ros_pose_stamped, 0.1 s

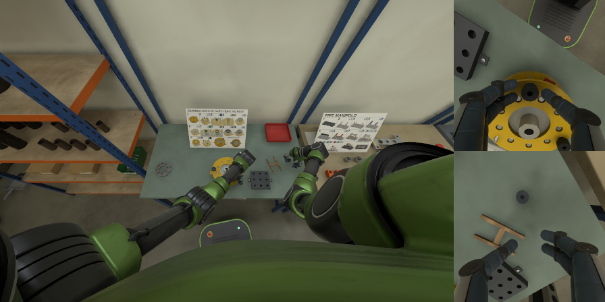R 444 -509 918, 0 0 -100, -71 -70 0, 35, tips 0 -27 146, 12 25 147, -12 26 147. L 406 -113 910, -1 -2 -100, -25 97 -1, 35, tips 0 27 145, 12 -26 146, -12 -25 147. Base. Head -11 60. Camera 100 -16 1827, 49 -9 -87, -19 -98 0
right_pose: {position: {x: 0.4441, y: -0.5091, z: 0.9178}, orientation: {x: 0.923, y: -0.386, z: 0.000, w: 0.001}}
right_gripper: {position: 0.0350}
right_thumb: {thumb_x: 0.0000, thumb_y: -0.0267, thumb_z: 0.1456}
right_index: {index_x: 0.0115, index_y: 0.0254, index_z: 0.1466}
right_middle: {middle_x: -0.0115, middle_y: 0.0256, middle_z: 0.1467}
left_pose: {position: {x: 0.4058, y: -0.1133, z: 0.9103}, orientation: {x: 0.128, y: -0.992, z: 0.008, w: 0.005}}
left_gripper: {position: 0.0353}
left_thumb: {thumb_x: 0.0000, thumb_y: 0.0269, thumb_z: 0.1451}
left_index: {index_x: 0.0115, index_y: -0.0258, index_z: 0.1461}
left_middle: {middle_x: -0.0115, middle_y: -0.0252, middle_z: 0.1467}
base: {forward: 0.0000, left: 0.0000, turn_left: 0.000}
head: {pan: -0.186, tilt: 1.050}

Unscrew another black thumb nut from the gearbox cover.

right_pose: {position: {x: 0.4442, y: -0.5088, z: 0.9179}, orientation: {x: 0.923, y: -0.386, z: 0.000, w: 0.001}}
right_gripper: {position: 0.0347}
right_thumb: {thumb_x: 0.0000, thumb_y: -0.0266, thumb_z: 0.1457}
right_index: {index_x: 0.0115, index_y: 0.0254, index_z: 0.1468}
right_middle: {middle_x: -0.0115, middle_y: 0.0251, middle_z: 0.1471}
left_pose: {position: {x: 0.4059, y: -0.1119, z: 0.9105}, orientation: {x: -0.223, y: -0.975, z: -0.001, w: 0.001}}
left_gripper: {position: 0.0356}
left_thumb: {thumb_x: 0.0000, thumb_y: 0.0268, thumb_z: 0.1452}
left_index: {index_x: 0.0115, index_y: -0.0265, index_z: 0.1461}
left_middle: {middle_x: -0.0115, middle_y: -0.0256, middle_z: 0.1466}
base: {forward: 0.0001, left: 0.0000, turn_left: 0.000}
